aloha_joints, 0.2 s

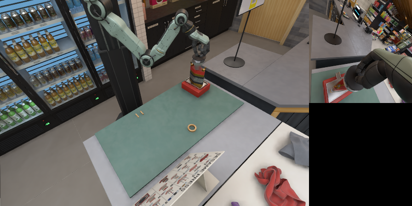R joints -63 32 114 1 -109 -1, 333 537 1155, 0 0 -100, 43 90 0, 7, tips 20 40 148, 31 66 149, 8 67 149, -14 52 68. Torso joints 738. Base. Camera 1157 55 1685, -68 12 -72, 27 96 -10
[-1.091, 0.551, 1.985, 0.021, -1.894, -0.018, 0.06, 0.020, 0.040, 0.148, 0.031, 0.066, 0.149, 0.008, 0.067, 0.149, -0.014, 0.052, 0.068, 0.738, 0.000, 0.000, 0.000]

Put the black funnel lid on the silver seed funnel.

[-1.090, 0.542, 1.987, 0.022, -1.886, -0.019, 0.00, 0.021, 0.053, 0.144, 0.030, 0.059, 0.147, 0.008, 0.061, 0.146, -0.014, 0.052, 0.068, 0.738, 0.000, 0.000, 0.000]
